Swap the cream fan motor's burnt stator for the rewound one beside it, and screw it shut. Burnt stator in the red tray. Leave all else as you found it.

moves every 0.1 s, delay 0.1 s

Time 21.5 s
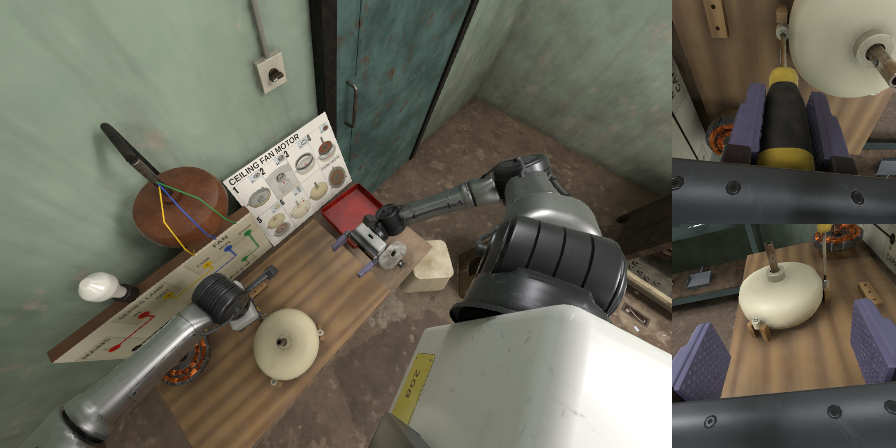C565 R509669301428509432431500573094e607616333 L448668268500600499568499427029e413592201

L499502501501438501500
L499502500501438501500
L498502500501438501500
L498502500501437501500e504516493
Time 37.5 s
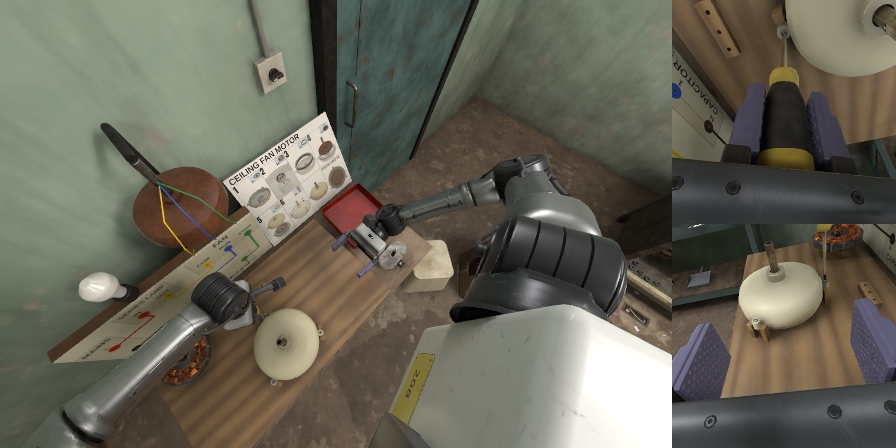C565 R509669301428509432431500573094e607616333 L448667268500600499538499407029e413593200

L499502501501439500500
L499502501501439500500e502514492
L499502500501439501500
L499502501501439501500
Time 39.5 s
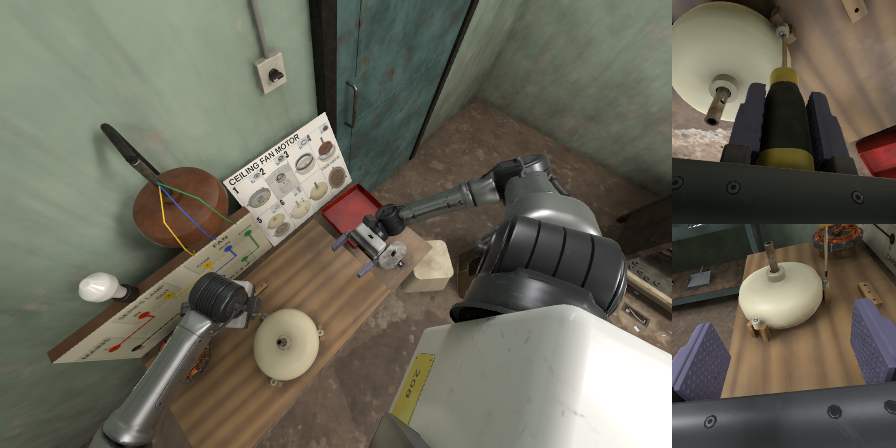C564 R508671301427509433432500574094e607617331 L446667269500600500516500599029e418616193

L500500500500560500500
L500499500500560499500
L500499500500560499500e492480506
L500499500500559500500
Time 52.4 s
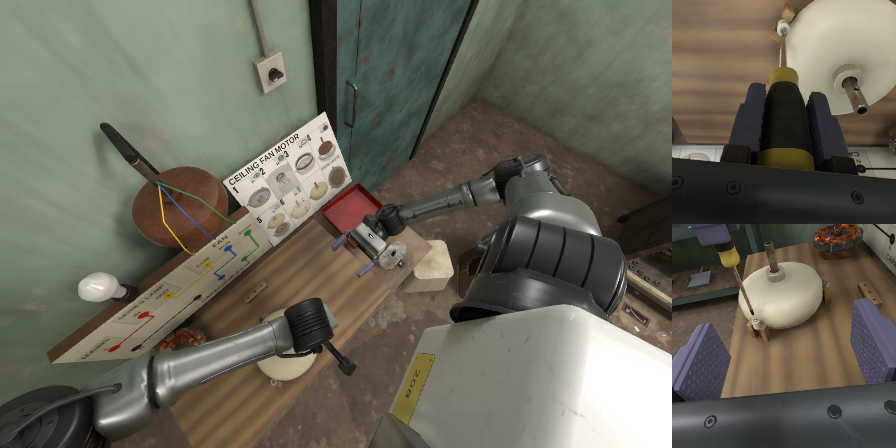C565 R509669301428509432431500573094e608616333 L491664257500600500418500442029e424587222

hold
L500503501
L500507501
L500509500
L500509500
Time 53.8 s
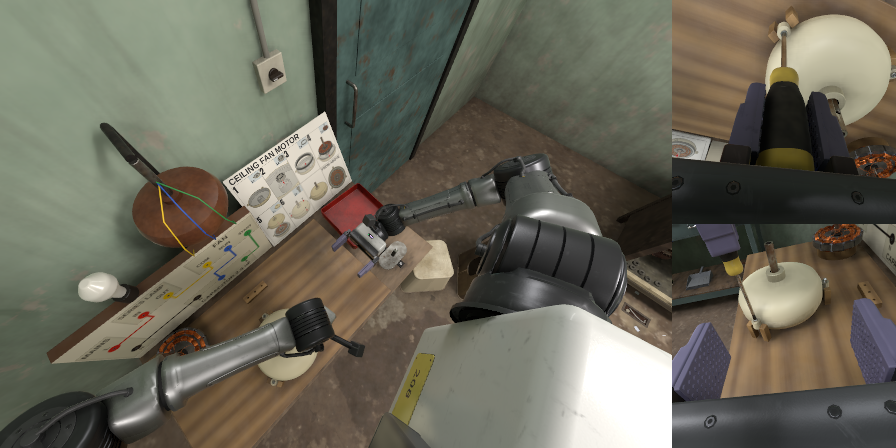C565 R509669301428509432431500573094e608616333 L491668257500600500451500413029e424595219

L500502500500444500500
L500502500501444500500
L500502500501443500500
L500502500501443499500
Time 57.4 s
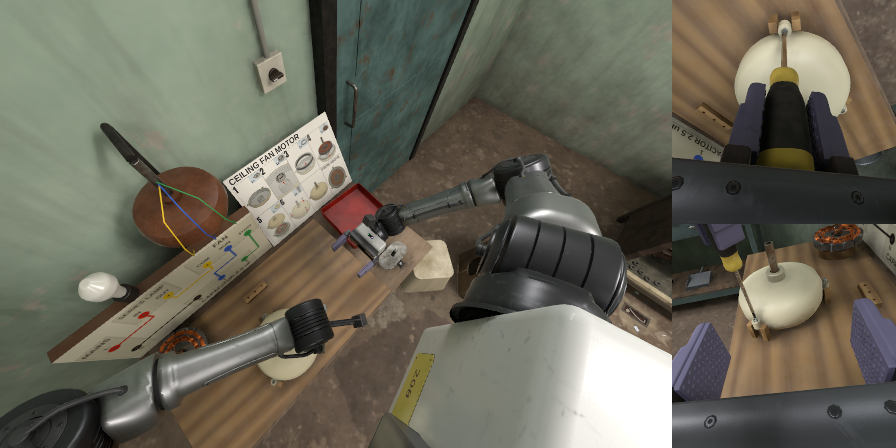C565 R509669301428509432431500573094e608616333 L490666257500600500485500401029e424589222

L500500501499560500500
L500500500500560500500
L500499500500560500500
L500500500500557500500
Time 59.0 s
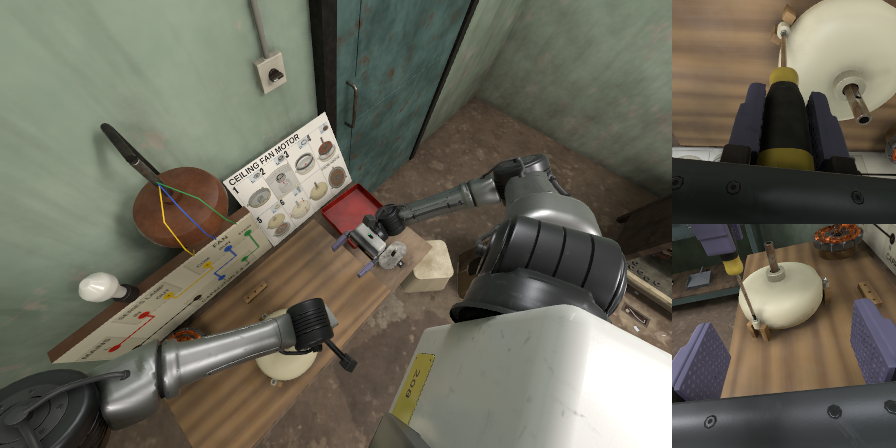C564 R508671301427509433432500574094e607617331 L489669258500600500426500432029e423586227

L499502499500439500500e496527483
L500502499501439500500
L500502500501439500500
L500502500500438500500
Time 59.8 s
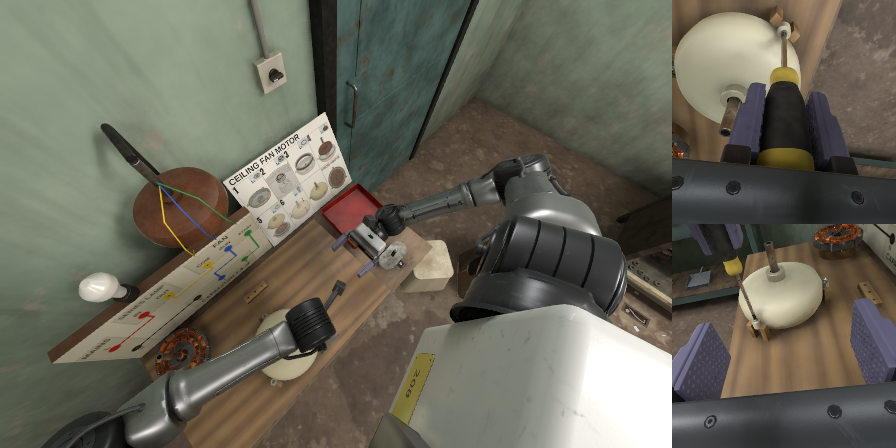C564 R508671301427509433432500574094e607617331 L489669257499600499579500439029e423609213

L500502501501438500500
L500502501501439500500
L499502501501439500500
L499502501501439500500
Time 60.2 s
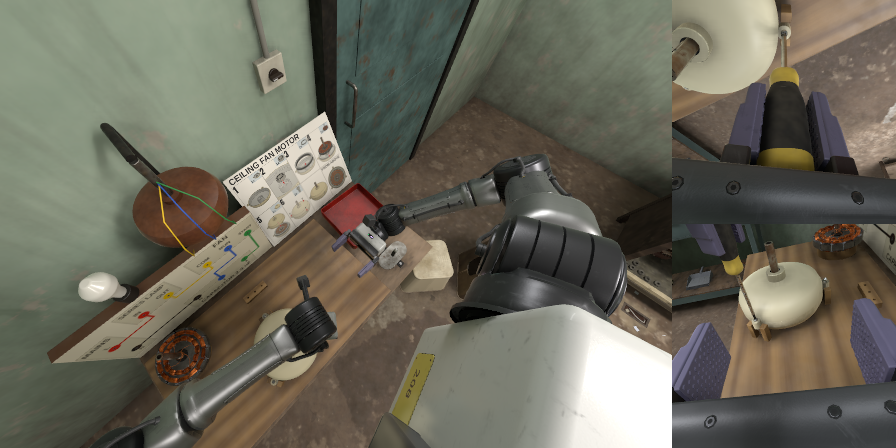C565 R509669301428509432431500573094e607616333 L491668257500600499598500522029e429619205

L499502501501438500500
L499502501501438501500
L499502501501439501500e521527485
L499502501501443501500
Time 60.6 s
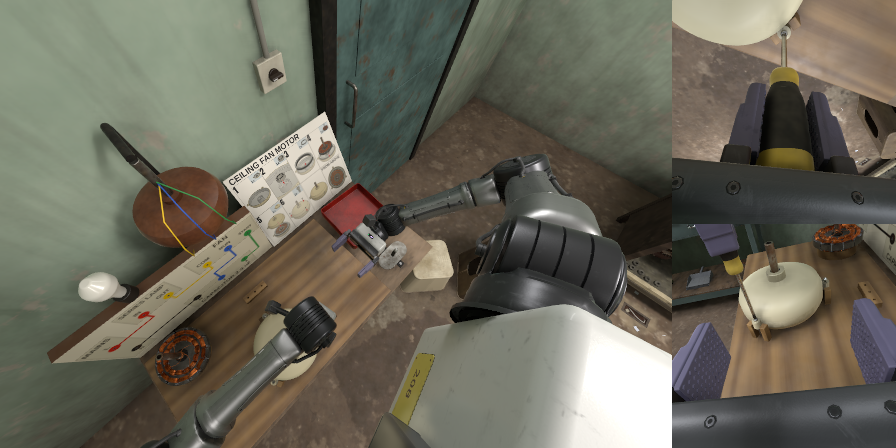C565 R509669301428509432431500573094e607616333 L491668257500600499546501589029e436632198

L499498501501463500500e511513493
L499494500501488500500e496495503
L499494500500519500500e481479512
L499497500500543500500e478472515
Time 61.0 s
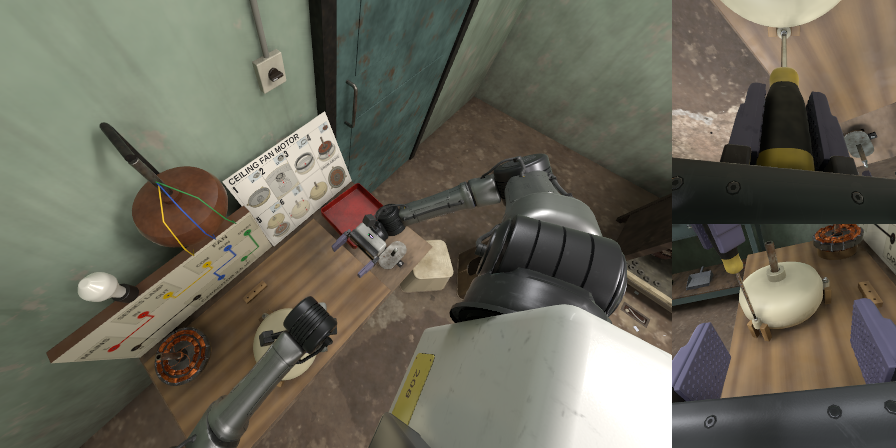C565 R509669301428509432431500573094e607616333 L491667257500600500496500600029e440636196

L499499500500555500500
L500499500500558500500
L500500500500560500500
L500500500500560500500
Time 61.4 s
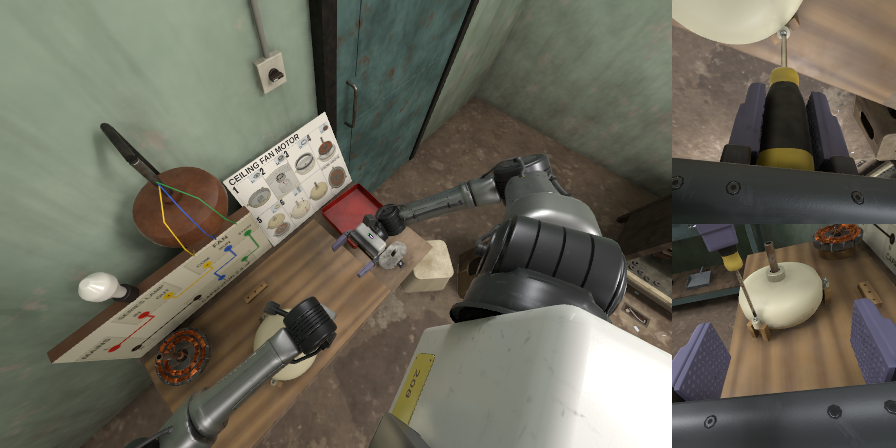C565 R509669301428509432431500573094e607616333 L491666257500600500562500578029e431625202

L499500499499558500500
L499499499499557500500e491477512
L500499500500558499500
L500500500500559499500
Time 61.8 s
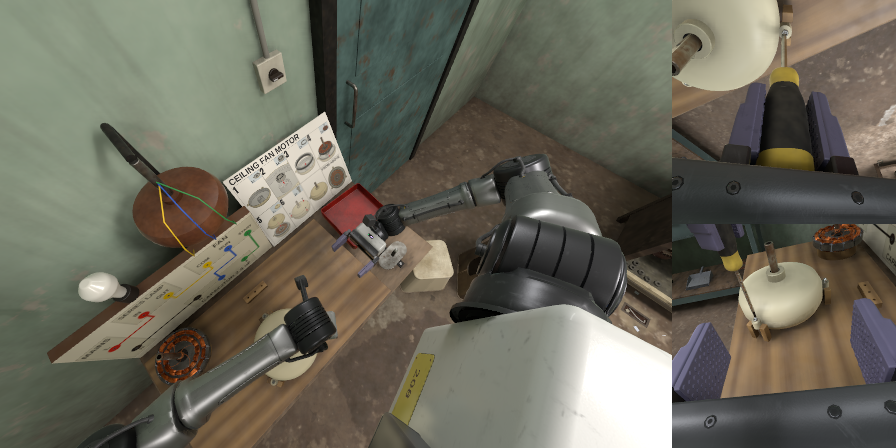C565 R509669301428509432431500573094e607616333 L491666257499600500600501504029e426614208

L499500500500559500500
L499499501500559500500
L500499501500560500500
L500500500500560500500
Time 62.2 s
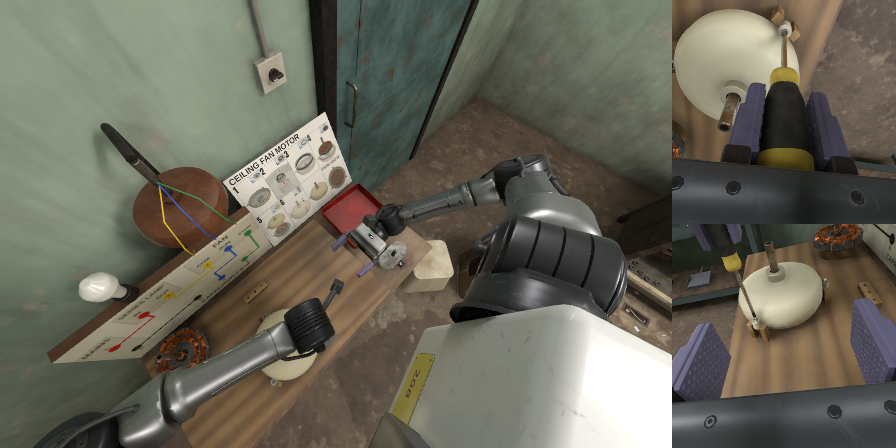C565 R509669301428509432431500573094e607616333 L491666257500600500568500427029e424603214

L500500500500560500500
L500499501500560500500
L500499501499560500500
L500499501499559500500
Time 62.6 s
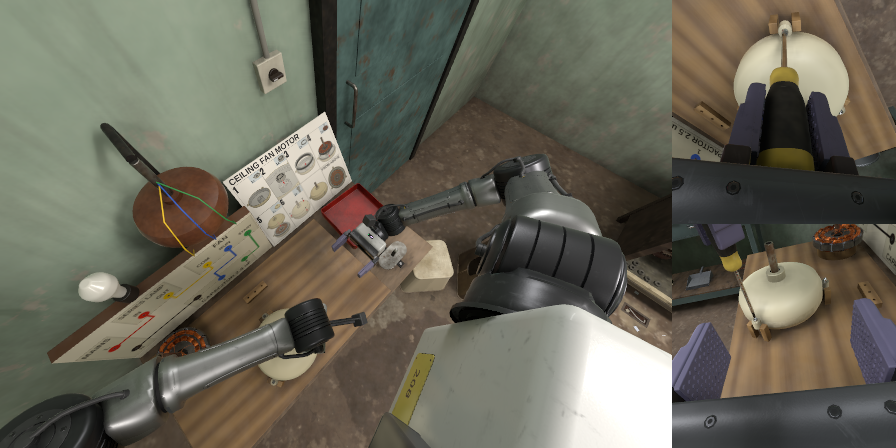C565 R509669301428509432431500573094e607616333 L491666257500600500488500401029e423592220

L500500500500559500500e506471517
L500500500500560500500
L500499500500560500500
L500500501500558500500
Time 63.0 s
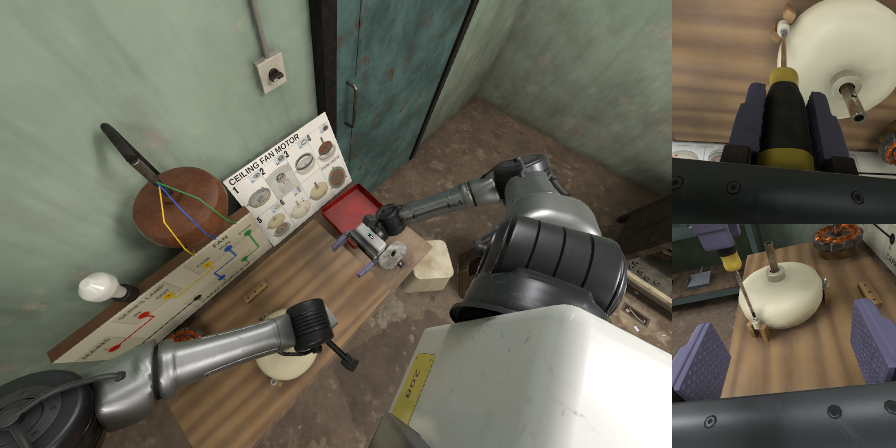C565 R509669301428509432431500573094e607616333 L491666257500600500423500436029e426580227

L500503500500540500500
L500507500500517500500
L500507500
L500503500
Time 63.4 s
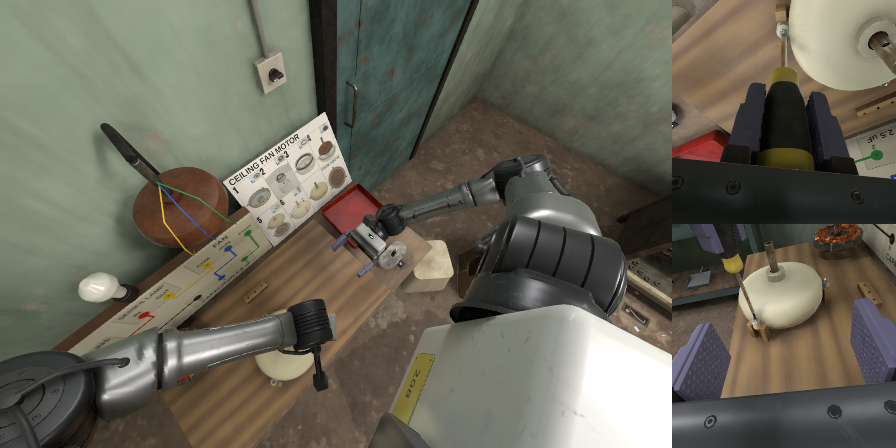C565 R509669301428509432431500573094e607616333 L491667257500600500400500500029e429575231

L500502500500500500500
hold
hold
L500502500500475501500
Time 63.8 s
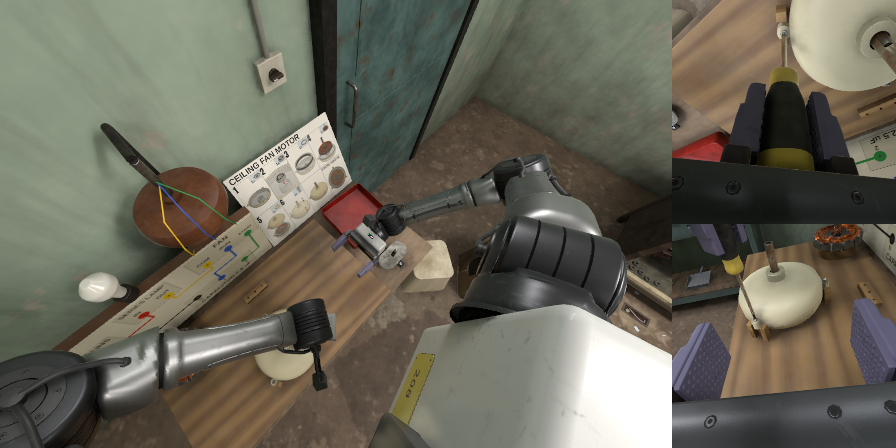C565 R509669301428509432431500573094e607616333 L491668258500600500400500500029e429575231

L500502500500451501500
L499502499500441500500
L499502499501440500500
L499502499501439500500
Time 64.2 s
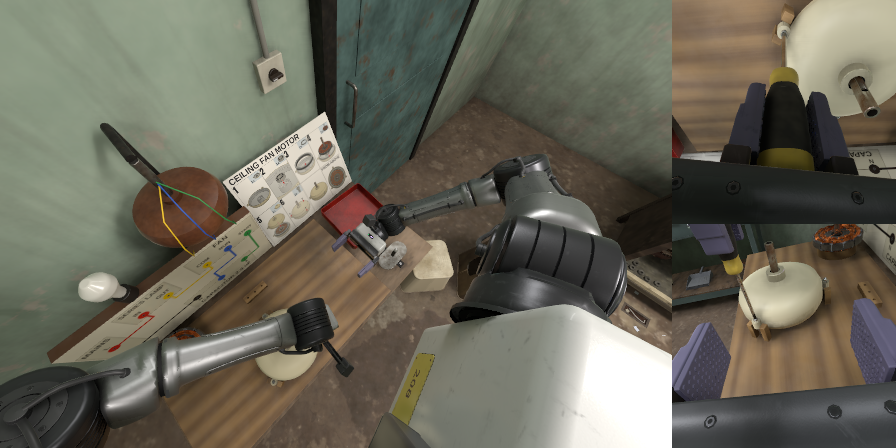C565 R509669301428509432431500573094e607616333 L491668257500600500420500440029e426582227

L499502500500439500500e495528483
L499502500500439499500
L500502500501439500500
L500502499501439500500
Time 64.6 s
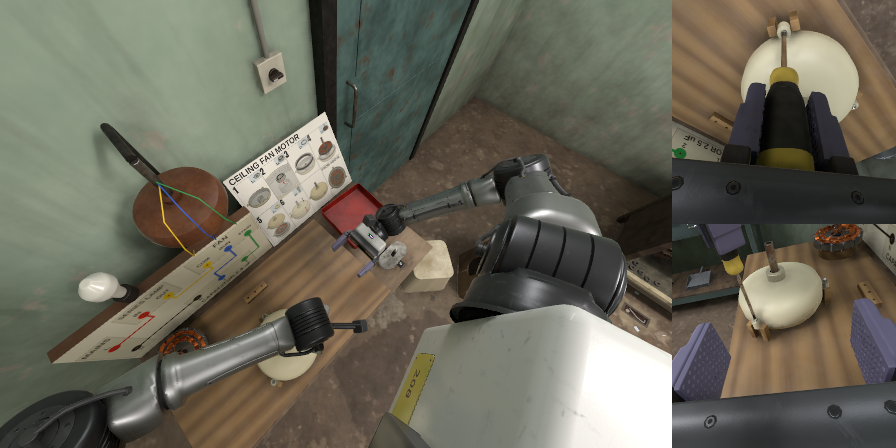C565 R509669301428509432431500573094e607616333 L491668257500600499494499400029e424593220

L500502500501438500500
L500502500501439500500e502528483
L500502500501439500500
L500502500501439500500
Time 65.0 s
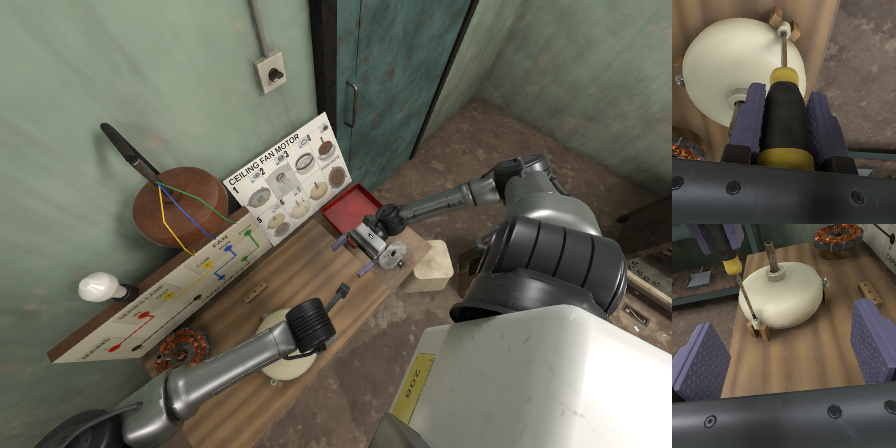C565 R509669301428509432431500573094e607616333 L491668257499600499573500431029e424605213

L500502501501439500500
L500502501501439500500
L499502501501439500500
L499502501501438500500
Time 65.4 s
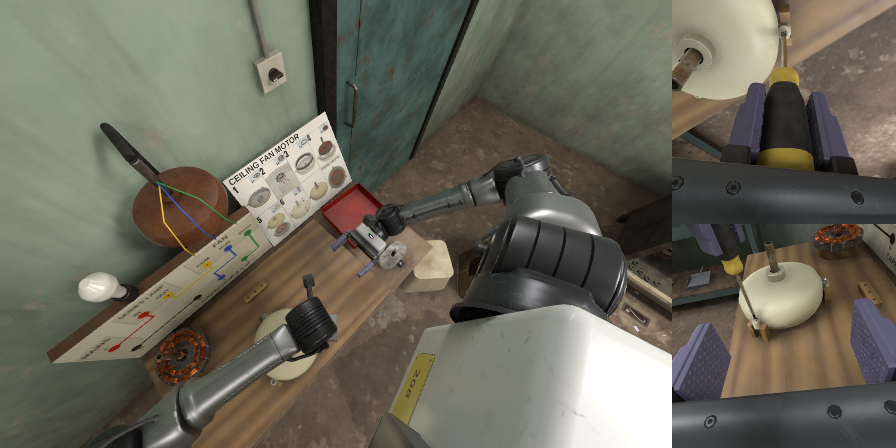C565 R509669301428509432431500573094e607616333 L491667257499600499599501511029e428617207

L499502501501438500500
L499502501501438500500e516528483
L499502501501439500500
L499502501501440500500
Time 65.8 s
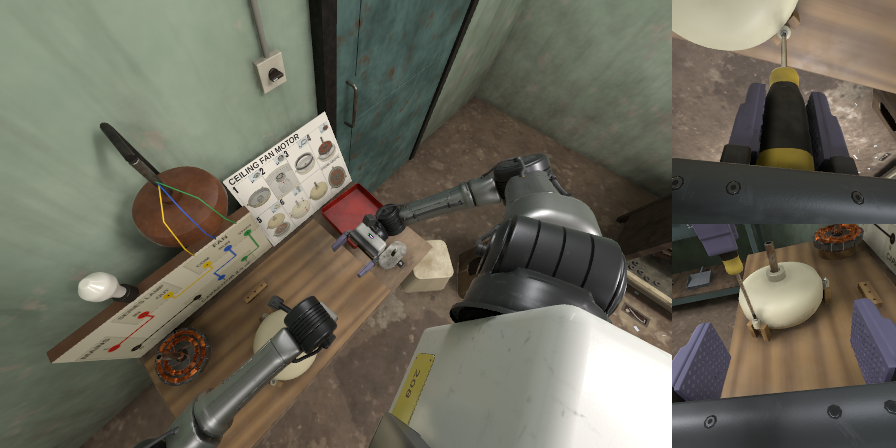C565 R509669301428509432431500573094e607616333 L491667257500600499555501583029e434629200

L499502500501444501500e514517489
L499498500501462501500e502502498
L499494501500486500500e491490505
L499494501500517500500e482477513
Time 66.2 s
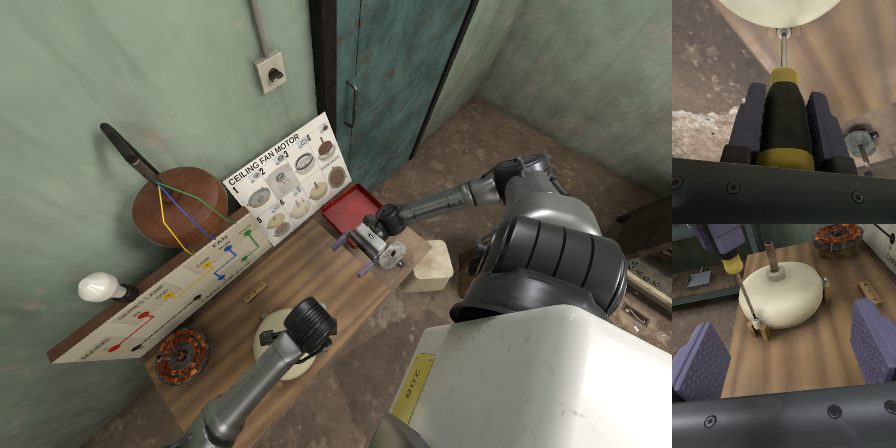C565 R509669301428509432431500573094e607616333 L491667257500600500494500600029e439635196

L500497500500542500500e479471515
L499499499500555500500
L500500499500558500500
L500500500500559500500
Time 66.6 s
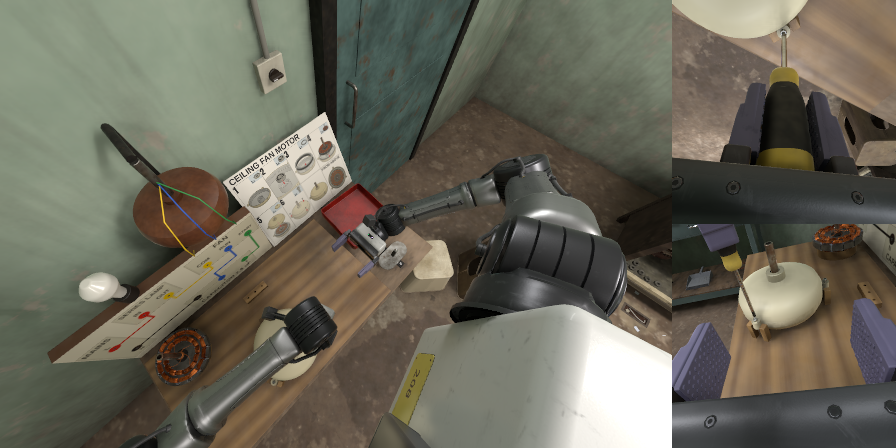C564 R508671301427509433432500574094e607617331 L490668257500600500544500590029e429627203

L499499500500560500500
L499499500499559500500
L500499500499557500500e492478512
L500500500500558499500
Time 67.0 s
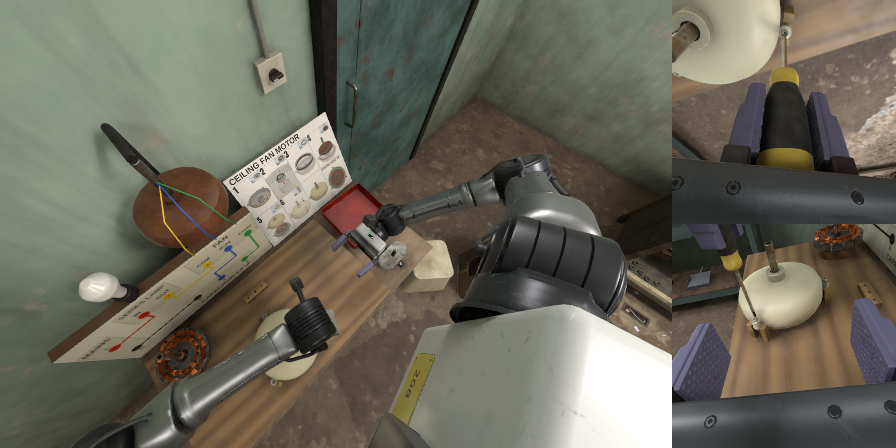C564 R508671301427509433432500574094e607617331 L489668257499600500599501515029e424615209

L500500500500559499500
L499499500500560500500
L499499500500559500500
L500500500500560500500
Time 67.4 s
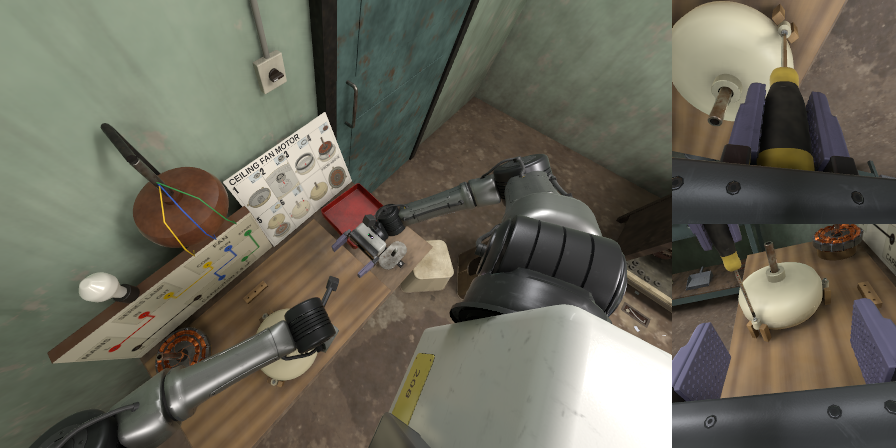C565 R509669301428509432431500573094e607616333 L491666257500600500577500436029e424603214

L500500500500560500500
L500499501500559500500
L499499501499559500500e502470517
L500500501499560500500
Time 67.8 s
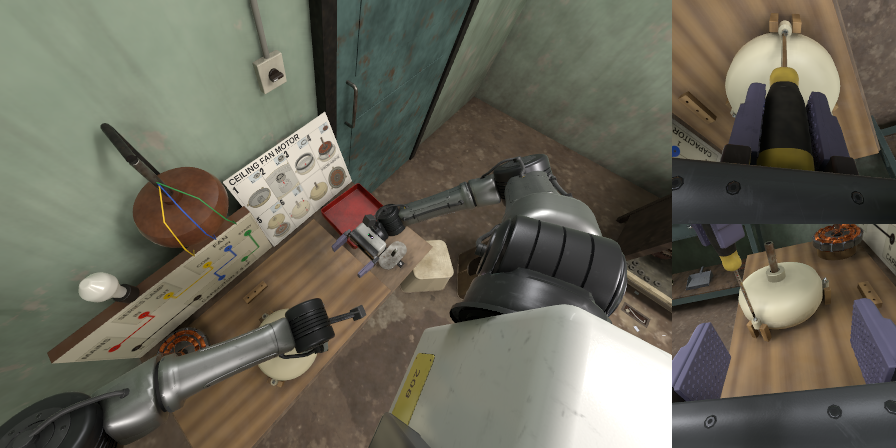C565 R509669301428509432431500573094e607616333 L491666257500600500501500400029e423593220

L500500501500560500500
L500499500500560500500
L500499500500560500500
L500500500499559500500
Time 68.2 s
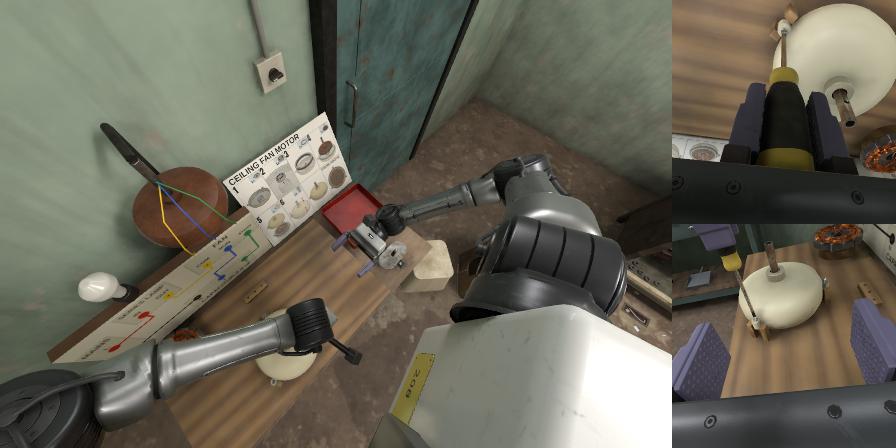C565 R509669301428509432431500573094e607616333 L491666257500600500424500435029e426581227

L500500501499559500500e511473516
L500503501500543500500
L500507500500519500500e502503502
L500507499e497512496
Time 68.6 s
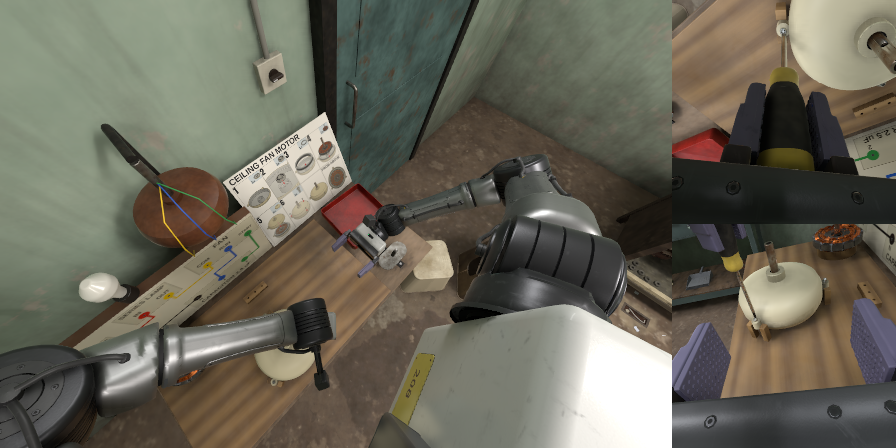C564 R508671301427509433432500574094e607617331 L489669258500600500400500501029e428574234

hold
hold
hold
L501500499
L501496499
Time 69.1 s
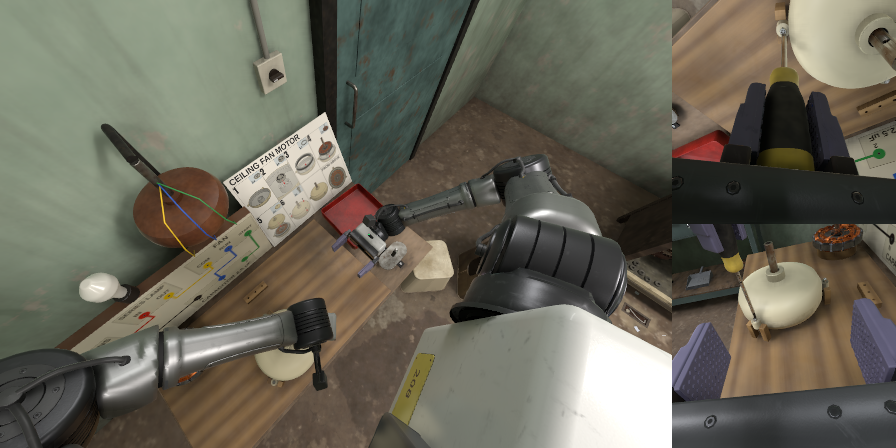C564 R508671301427509433432500574094e607618331 L489668258500600500400500502029e427575233

L500492499
L499492500
L499495500500500500500
hold
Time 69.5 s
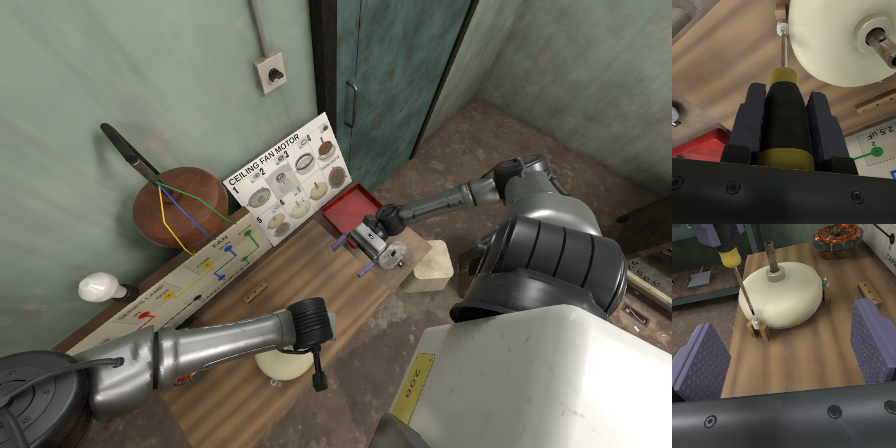C565 R509669301428509432431500573094e607616333 L491665258500600500400500500029e429572231

hold
hold
L501504500
L502508501
L502510501e500513499
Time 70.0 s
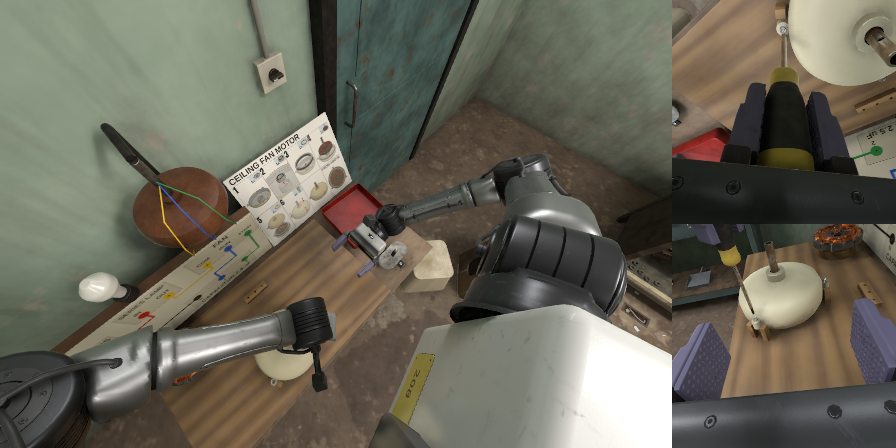C565 R509669301428509432431500573094e607616333 L491665258500600500400500500029e429572231

L500509501e498515496
hold
L500503500
hold
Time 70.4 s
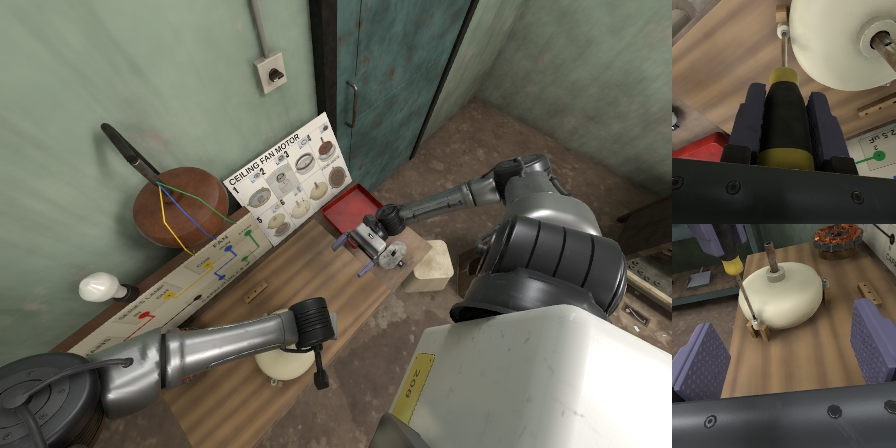C565 R509669301428509432431500573094e608616333 L491668258500600499400500500029e429577231

hold
L500503499501476500500
L500503499501452500500
L500503499501441500500
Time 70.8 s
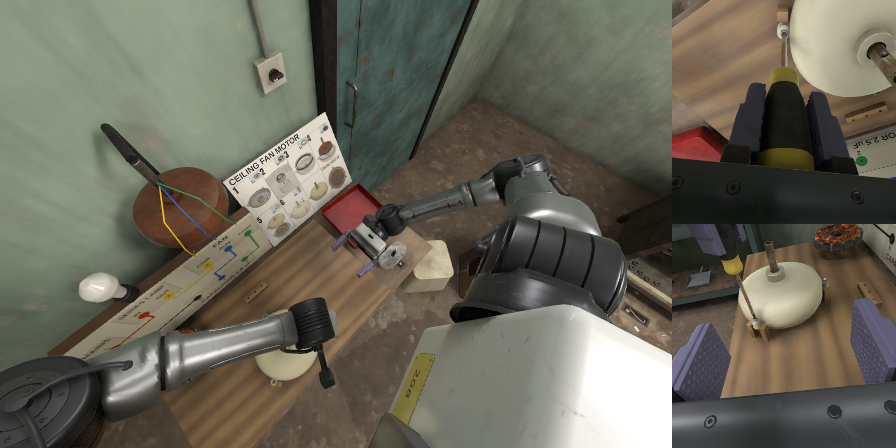C565 R509669301428509432431500573094e607616333 L491668258499600500403499478029e428578230

L500503500501440499500
L500503500501439499500
L500503500501439499500e495528482
L500503500501439499500
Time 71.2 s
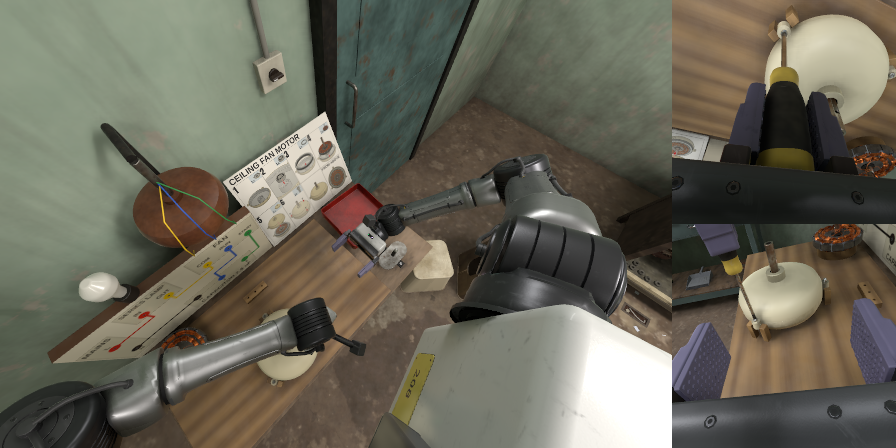C565 R509669301428509432431500573094e607616333 L491668257499600500454499411029e425589223

L500503500501440499500
L501503500501440499500
L501503500501439499500
L501503500501439499500
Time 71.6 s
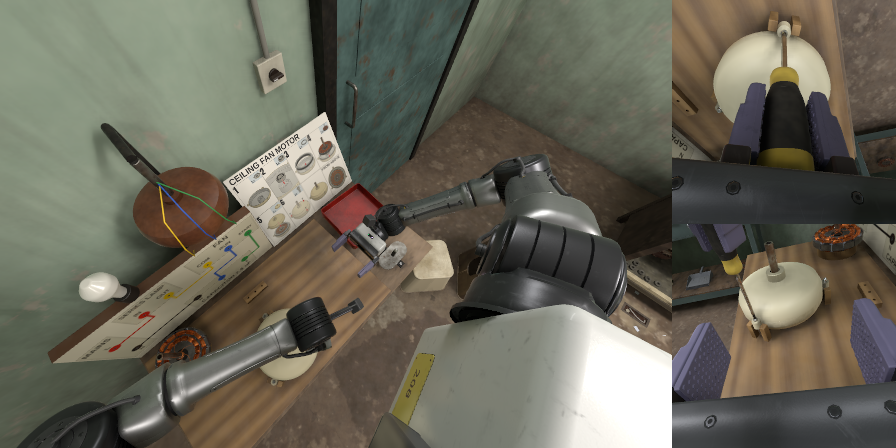C564 R508671301427509433432500574094e607617331 L489669257499600499536500407029e422602217

L501503500502440499500
L501503501502439499500
L501503501501439499500e508529482
L501503501501440499500
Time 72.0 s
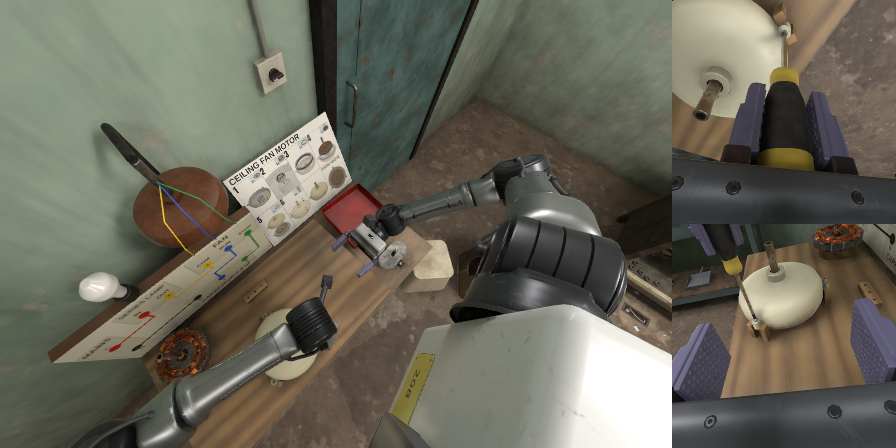C564 R508671301427509433432500574094e607617331 L490669257499600499595501468029e424615210

L501503501502440499500
L501503501502439500500
L500503502501439500500
L500503502501439499500
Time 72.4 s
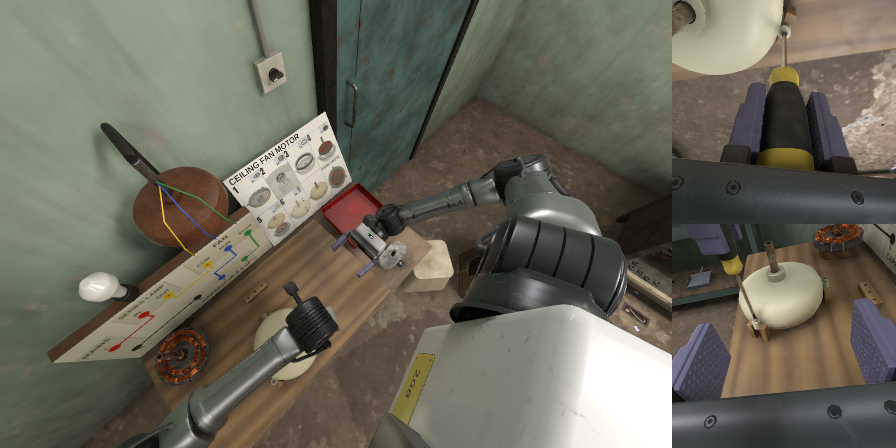C565 R509669301428509432431500573094e607616333 L491667257499600499585501552029e432625202

L500503501502439500500
L500503501502441500500e515520487
L499502501501444500500e510513491
L499499501501463499500e504506496
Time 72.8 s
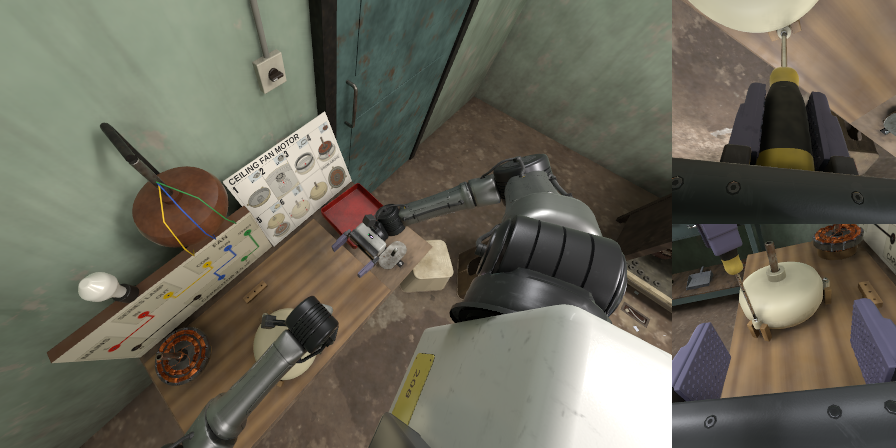C565 R509669301428509432431500573094e607616333 L491667257500600499516501599029e439635197

L500495501501487500500e495495502
L500494501501517500500e483479511
L500496500500542500500e478471515
L499499499500555500500
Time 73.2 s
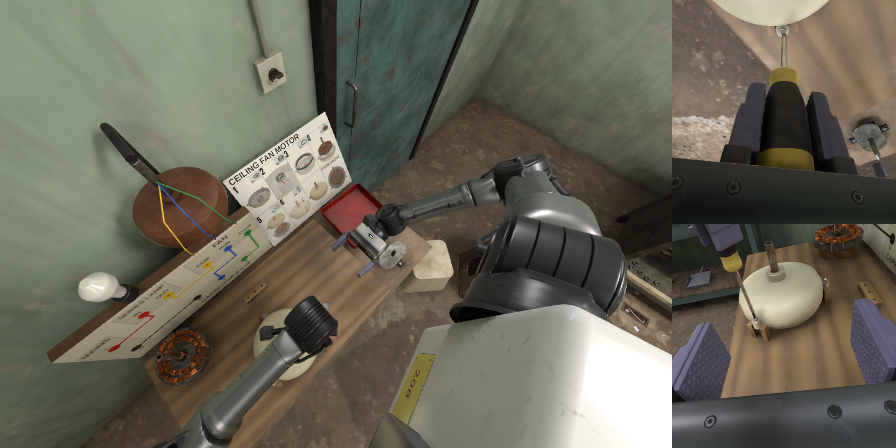C565 R509669301428509432431500573094e607616333 L491666258500600500513500599029e438633198

L500499499500559499500
L500499500500560500500
L499500500500560500500
L499500500500558500500
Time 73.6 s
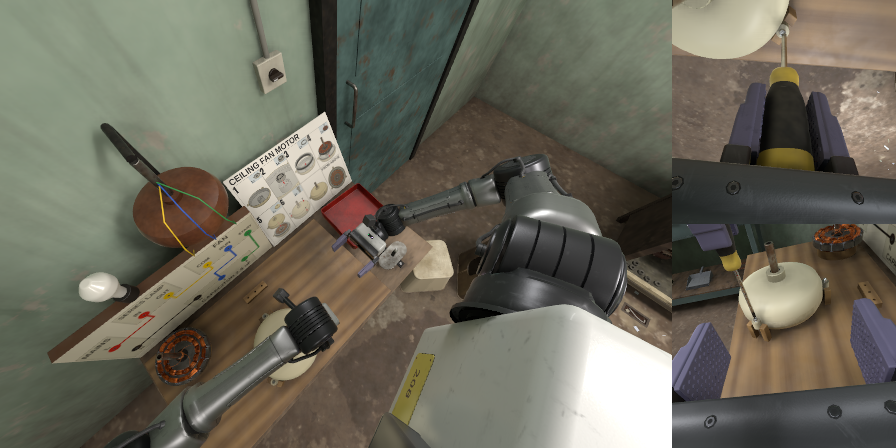C565 R509669301428509432431500573094e607616333 L491666257500600500583500555029e430621204

L499500500500557500500
L500499500500558500500e493478513
L500499500500559500500
L500500500500559500500
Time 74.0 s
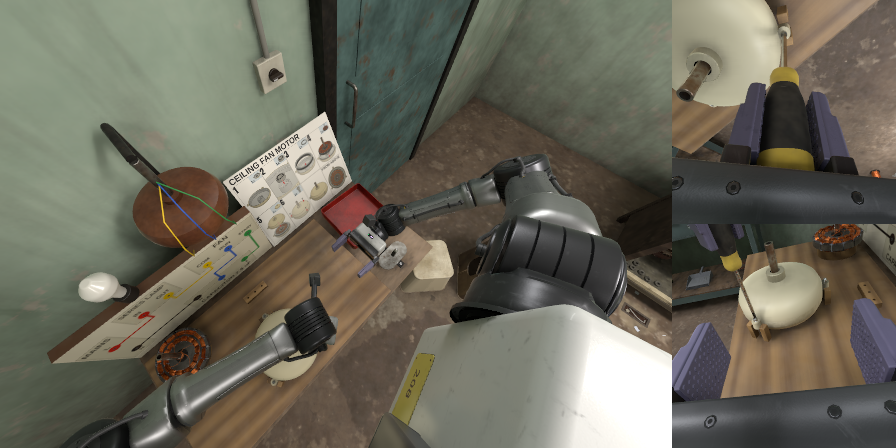C565 R509669301428509432431500573094e608616333 L491666257500600500597500474029e425610210

L499500500500559500500
L499500500499560500500
L500499500500560500500
L500499501500560500500
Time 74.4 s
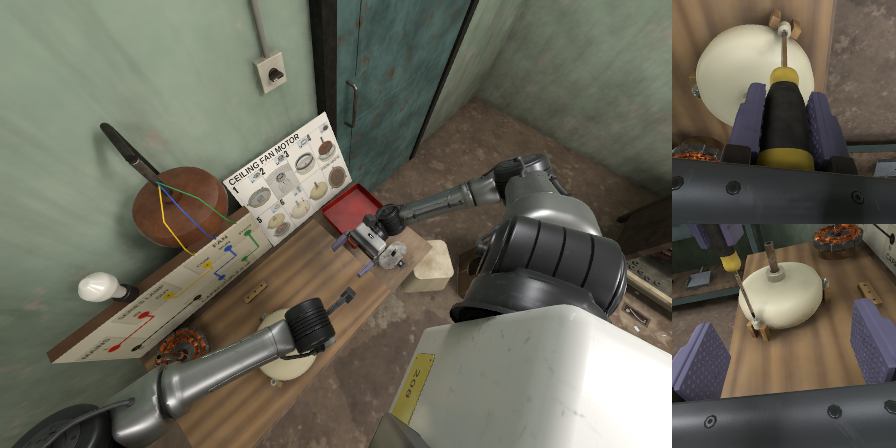C565 R509669301428509432431500573094e608616333 L491666257500600500543500410029e423599216

L500499501500560500500
L500499501500560500500e504471517
L500500500500560500500
L500500500500560500500
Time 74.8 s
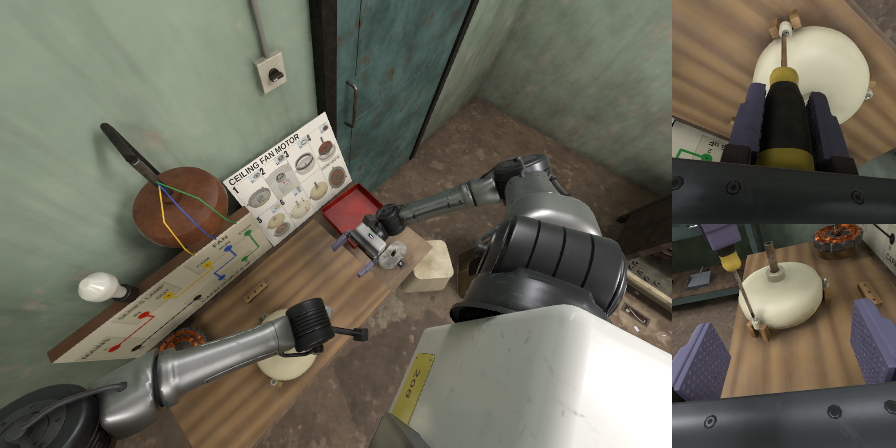C565 R509669301428509432431500573094e607616333 L491666258500600500458500409029e424588222

L500500501500559500500
L500499501500559500500
L500500500500559500500
L500503500500543500500
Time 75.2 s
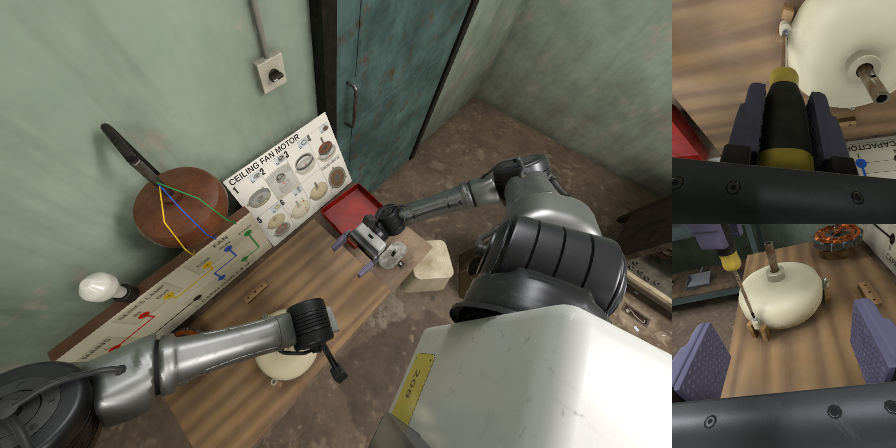C564 R508671301427509433432500574094e607617331 L489668258500600500403500474029e425580230

L500507500500519501500e503503503
L500506500
L501503500500500500500
hold
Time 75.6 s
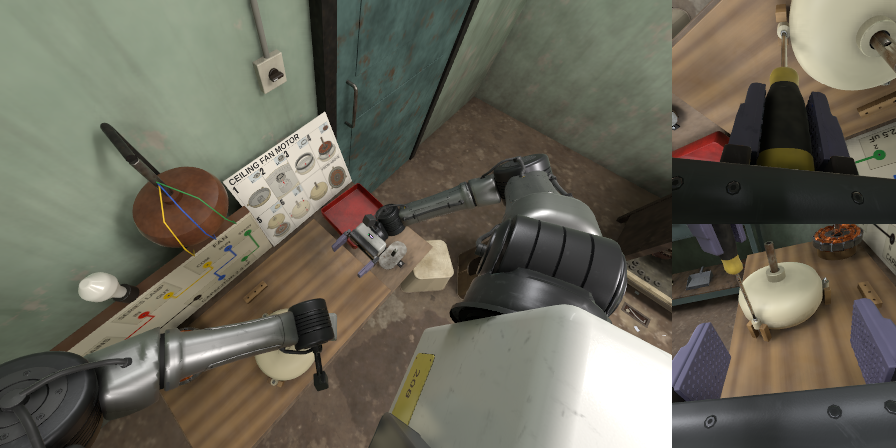C565 R509669301428509432431500573094e607616333 L491667258499600500400500500029e429576231

hold
L500503500500475500500
L500503500500451500500
L500503499501441499500
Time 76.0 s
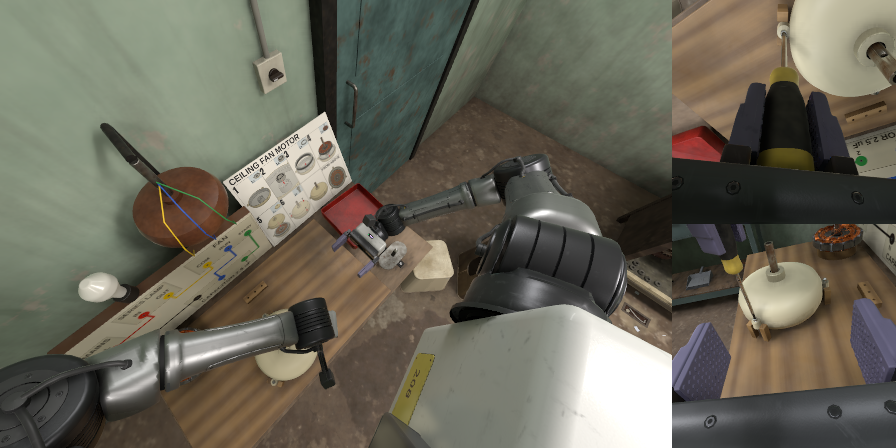C565 R509669301428509432431500573094e608616333 L491667258499600499401499488029e428577230

L500503499501439499500
L500503500501439499500
L500503500500439499500
L500503500501439499500
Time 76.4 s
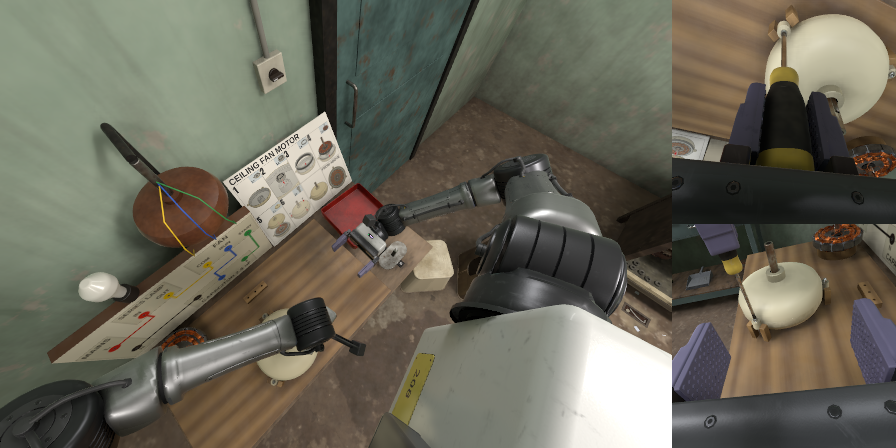C565 R509669301428509432431500573094e608616333 L491667258499600499453499412029e425588223

L501503499501439499500
L501503500501439499500
L501503500501438499500
L501503500501439499500e503529482
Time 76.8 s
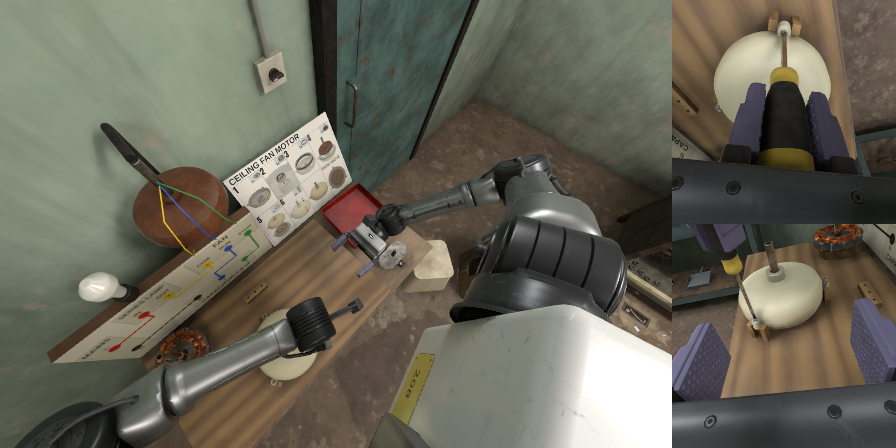C565 R509669301428509432431500573094e608616333 L491667257499600499537499407029e424600216

L501503500502439499500
L501503501501438499500
L501503501501439499500
L501503501502439500500
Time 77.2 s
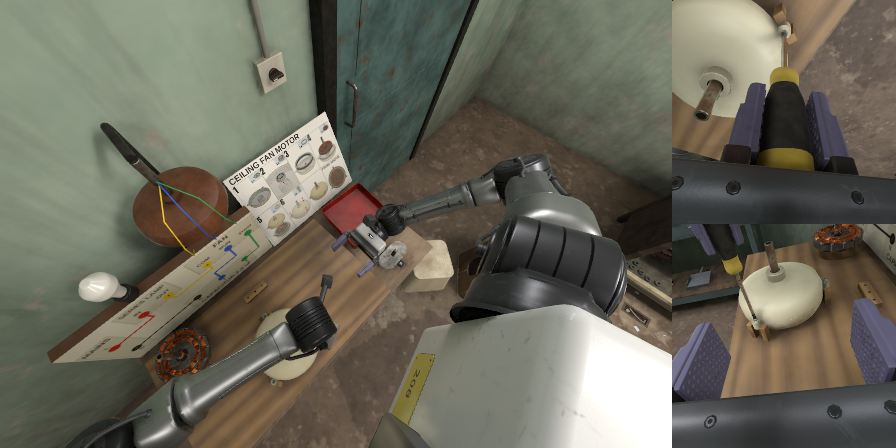C565 R509669301428509432431500573094e608616333 L491667257499600499595500469029e426612210

L501503501502439500500
L500503501502439499500
L500503501502438499500
L500503501502438500500
